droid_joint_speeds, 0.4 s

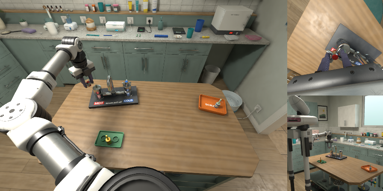R joints -58 95 85 68 87 96 123, 818 261 997, 1 0 -100, 73 -68 1, 33. Torso joints 667. Base. Head -4 46. Camera 250 -6 1460, 70 -5 -72, -8 -100 0

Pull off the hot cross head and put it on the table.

[-0.30, -0.17, 0.12, 0.07, 0.11, -0.17, 0.24, 0.79, 0.000, 0.000, 0.000, 0.000, 0.00, 0.00]
